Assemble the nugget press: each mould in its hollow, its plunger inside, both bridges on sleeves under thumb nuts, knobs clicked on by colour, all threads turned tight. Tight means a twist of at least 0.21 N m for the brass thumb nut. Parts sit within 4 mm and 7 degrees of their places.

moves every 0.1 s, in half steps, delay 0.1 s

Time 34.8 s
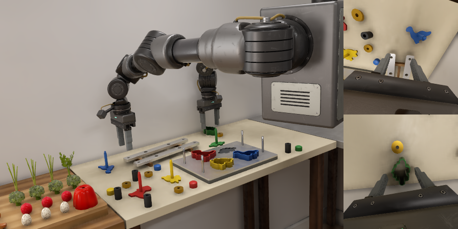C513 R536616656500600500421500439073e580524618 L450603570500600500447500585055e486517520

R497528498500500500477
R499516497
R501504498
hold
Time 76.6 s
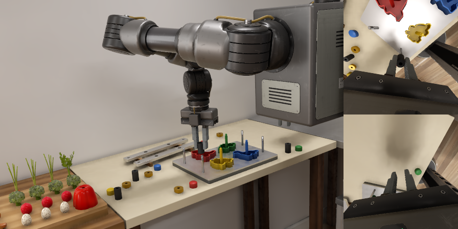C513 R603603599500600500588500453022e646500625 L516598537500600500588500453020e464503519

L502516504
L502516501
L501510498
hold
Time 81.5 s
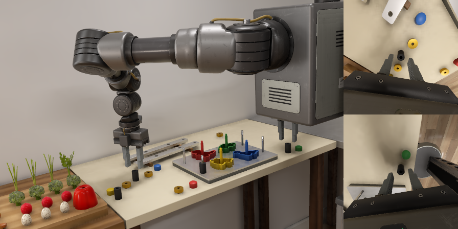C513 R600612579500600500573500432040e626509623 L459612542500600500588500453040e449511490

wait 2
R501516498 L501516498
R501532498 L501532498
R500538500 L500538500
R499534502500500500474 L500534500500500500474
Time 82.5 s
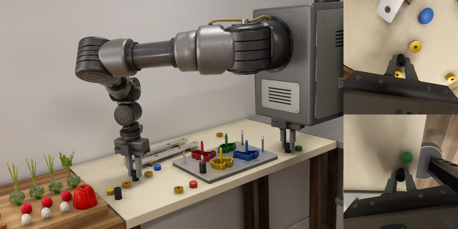C513 R600620579500600500573500432021e626517623 L459620542500600500588500453020e449517491

hold
R500500500500500500492 L500500500500500500493
L502500501500500500504
hold
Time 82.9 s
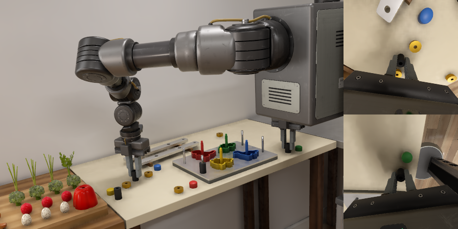C513 R600620579500600500573500432020e626517623 L459620541500600500588500453019e449516491

hold
hold
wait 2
R492474498500496500500 L508482502
R480448495500492500500 L521462508
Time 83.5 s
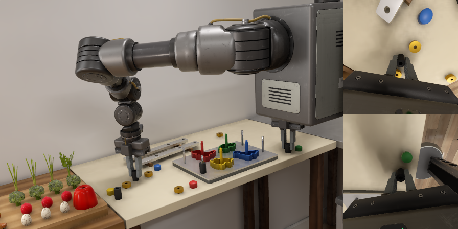C513 R600620579500600500573500432020e626517623 L459620542500600500588500453019e449517491

R462432489500488500500 L539448516
R449430484500484500500e452426478 L559446522e511464532
R434428481500482500500 L583442533
R427434482498482499500 L599442541
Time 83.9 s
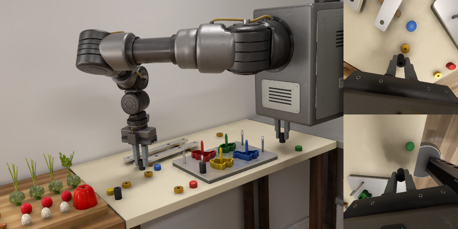C513 R592607577500600500579500438020e619505621 L467610545500600501588501453019e450511494

R429446483498484499500 L608444546
R439464485500484500500 L608450546
R458490489500486500500 L590462537
R475510492499490502500 L571474529
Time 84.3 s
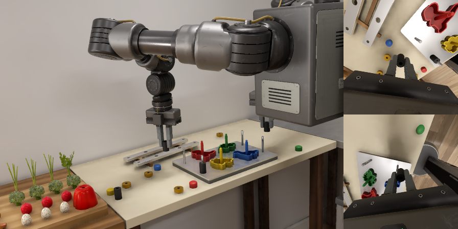C513 R578595573501600500586499449020e609494614 L489598554500600501588501453019e457504509

R489514496 L549494520e527492540
R496506500502498501500 L528510512
L511512504
R500498500500500500500
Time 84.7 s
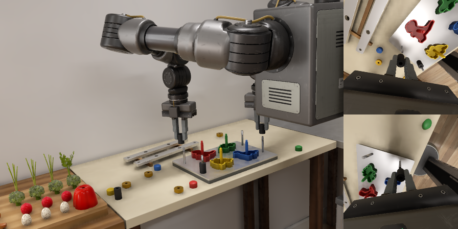C513 R574597572500600500588500453020e606495613 L501596559500600500588500453019e463502518

L500500500
hold
hold
R500500500
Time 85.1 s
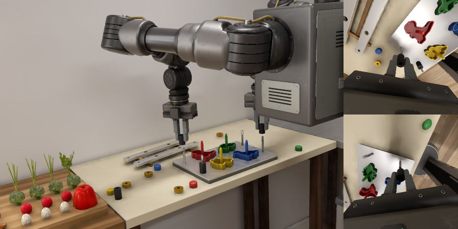C513 R574597572500600500588500453020e606495613 L501597559500600500588500453019e463503518

hold
hold
hold
hold
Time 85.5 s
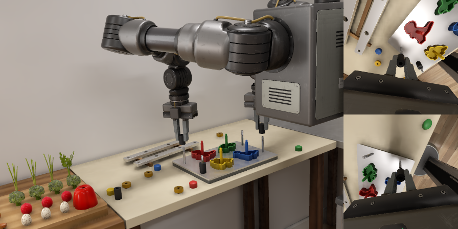C513 R574597572500600500588500453020e606495613 L501597559500600501588500453019e463503518

R502504504 L502504504
R503510507 L504508505
R503512507 L504512505
R502514504 L502516504
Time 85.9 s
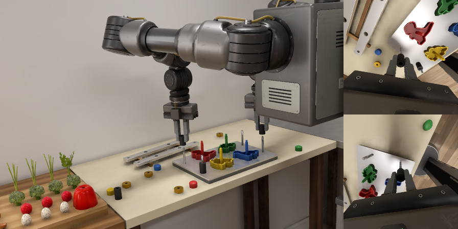C513 R574598573500600500588500453020e606496614 L502598559500600500588500453019e464503519

R502516501 L501516503
R502516501 L500516500
R500510500
hold
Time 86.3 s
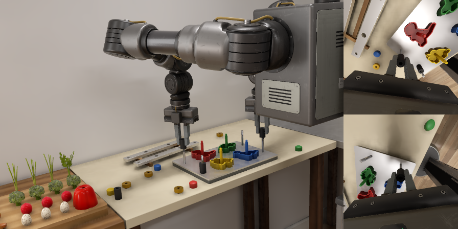C513 R575601573500600500588500453020e606499614 L502601560500600500588500453019e464506520

hold
hold
R500506500 L500508500
R500514500 L500514500
R500516500 L500516500
